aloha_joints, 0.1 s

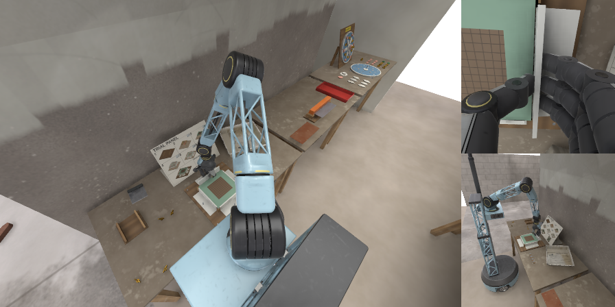R joints 42 59 25 116 -73 21 42, 571 -186 95, 0 1 -100, 100 1 0, 0, tips 0 -12 176, 30 9 178, 0 9 177, -30 9 178. Torso joints 785. Base. Head -43 50. Camera -3 149 1082, 47 -44 -77, -68 -73 0
[0.728, 1.037, 0.430, 2.032, -1.267, 0.373, 0.736, 0.00, 0.000, -0.012, 0.176, 0.030, 0.009, 0.178, 0.000, 0.009, 0.177, -0.030, 0.009, 0.178, 0.785, 0.000, 0.000, 0.000, -0.748, 0.873]

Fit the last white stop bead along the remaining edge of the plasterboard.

[0.725, 1.058, 0.431, 2.013, -1.254, 0.386, 0.721, 0.00, 0.000, 0.006, 0.167, 0.030, -0.003, 0.173, 0.000, 0.002, 0.174, -0.030, -0.002, 0.173, 0.785, 0.000, 0.000, 0.000, -0.747, 0.872]
